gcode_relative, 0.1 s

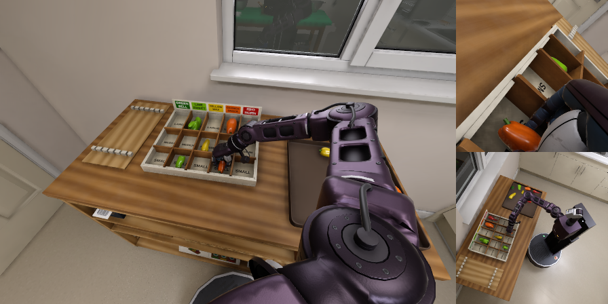R 472 -259 29, 0 0 -100, 68 73 0, 14, tips 14 20 105, 13 56 106, 6 38 52, -8 36 47, -19 35 42. Base. Head -34 49. Camera 115 -47 583, 54 -37 -75, -56 -83 0

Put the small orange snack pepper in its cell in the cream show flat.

G91 G1 X0.0 Y0.0 Z0.0 A0.0 B0.0 C0.0 S15.4
M100 (thumb) 0.1 -1.1 0.0
M100 (index) 0.0 3.3 0.1
